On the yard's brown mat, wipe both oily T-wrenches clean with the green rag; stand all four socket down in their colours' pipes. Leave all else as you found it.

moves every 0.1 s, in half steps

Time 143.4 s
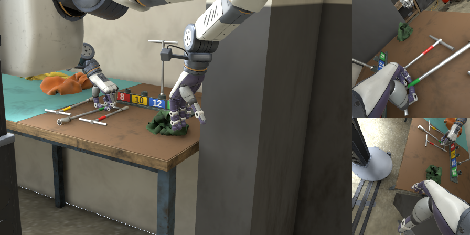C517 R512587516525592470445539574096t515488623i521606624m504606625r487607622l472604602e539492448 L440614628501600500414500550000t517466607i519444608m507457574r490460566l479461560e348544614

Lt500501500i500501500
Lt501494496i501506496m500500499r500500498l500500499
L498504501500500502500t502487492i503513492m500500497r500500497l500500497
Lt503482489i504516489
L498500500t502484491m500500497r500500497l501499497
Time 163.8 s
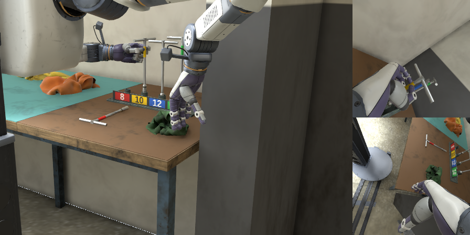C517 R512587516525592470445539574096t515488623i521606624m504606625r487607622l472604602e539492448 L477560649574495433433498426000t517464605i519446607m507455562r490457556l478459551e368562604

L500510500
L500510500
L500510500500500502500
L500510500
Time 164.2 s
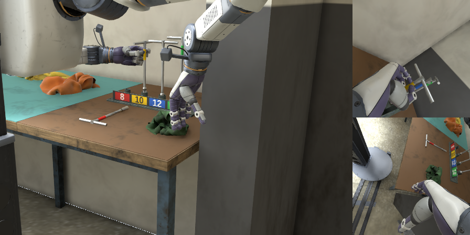C517 R512587516525592470445539574096t515488623i521606624m504606625r487607622l472604602e539492448 L477563649574495433433497426000t517464605i519446607m507455562r490457556l478459551e369562604

L500510500
L500510500
L500510500
L500510500
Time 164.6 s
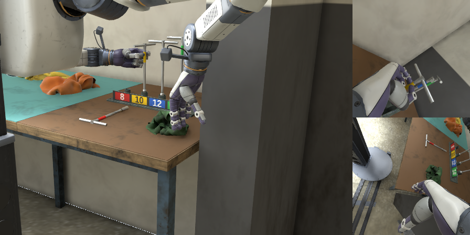C517 R512587516525592470445539574096t515488623i521606624m504606625r487607622l472604602e539492448 L477565649574496433433497426000t517464605i519446607m507455562r490457556l478459551e370563603

hold
L500504498
Lt503485494
L500500500
hold
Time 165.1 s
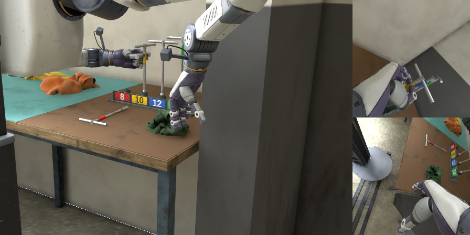C517 R512587516525592470445539574096t515488623i521606624m504606625r487607622l472604602e539492448 L478565649574496433433497426000t518464606i519446607m507455562r490457556l478459551e370563603

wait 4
Li504517486
L500500502498500500500t501493497i502509493
Lt500501500i501500500
L497502503t500503500i500498500
L495502505t500504501i500496500
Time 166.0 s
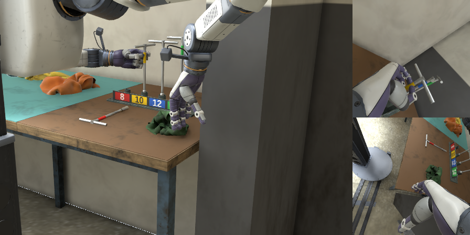C517 R512587516525592470445539574096t515488623i521606624m504606625r487607622l472604602e539492448 L477565649574495433433497426001t518466606i519445608m507455562r490457556l478459551e370563603

L479502517t499511500i498486499m500501503r500501502l500501501
L463502530502502500500t499511499i498483499m500502507r500503504l500501503
L453510523512508501500t499508500i498488500m500501508r500502506l501503504
L453516507522514502500m500501507r500501503l501501505
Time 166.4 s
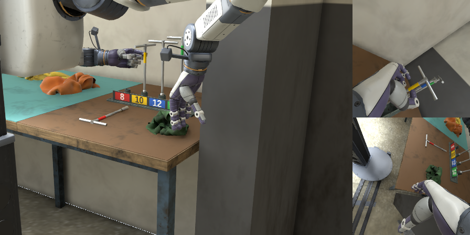C517 R512587516525592470445539574096t515488623i521606624m504606625r487607622l472604602e539492448 L472566653573496432432498427018t517476606i517430607m507457567r490459559l478460553e369561605

L465520485530518505500i500500501m499500505r500500502
L477520467532520506500r500500502l500500503
L484520459532520504500
L484520459534520505500r500500502l500500502
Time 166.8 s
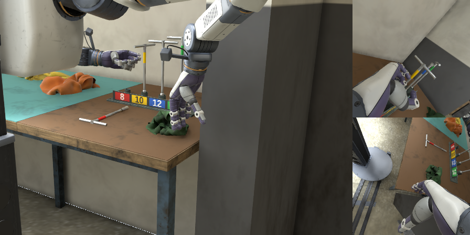C517 R512587516525592470445539574096t515488623i521606624m504606625r487607622l472604602e539492448 L464572647562517423421512439020t517478607i517428608m506457574r490460563l479461558e366560606

L484520459534520505500r500500502
L484520457532520504500r500500502
L482520456532520506500e475496502
L482520458532520506500e472494503
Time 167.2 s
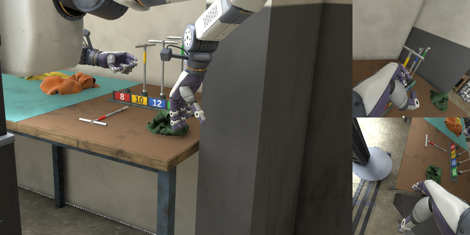C517 R512587516525592470444539574096t515488623i521606624m504606625r487607622l472604602e539492448 L460577638549538422413522456020t517478607i517429608m506457574r490460565l479461559e362560605

L484520459532520504500e477496502
L484520457534520505500m500500501
L484520457534520505500
L484522457532520504500
